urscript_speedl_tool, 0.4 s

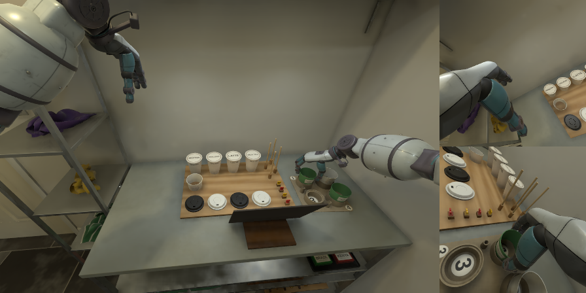R 473 663 670, 2 100 0, -76 1 65, 75, tips 21 10 153, 34 106 155, 9 105 155. L -276 183 573, 0 100 0, 12 0 -99, 119, tips 22 14 152, 30 -130 154, 6 -130 154. Base. Camera 745, 0 58 81, 100 0 0

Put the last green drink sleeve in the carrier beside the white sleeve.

speedl(in_tool([-0.002, 0.000, 0.004, 0.00, 0.00, 0.00]), a=5) # right
rq_move(97) # right
set_thumb([0.000, 0.000, 0.000]) # right
set_index([0.000, 0.000, 0.000]) # right
set_middle([0.000, 0.000, 0.000]) # right
speedl(in_tool([0.000, 0.000, 0.000, 0.00, 0.00, 0.00]), a=5) # left
rq_move(0) # left
set_thumb([0.000, 0.000, 0.000]) # left
set_index([0.000, 0.000, 0.000]) # left
set_middle([0.000, 0.000, 0.000]) # left
set_base([0.000, 0.000, 0.000])
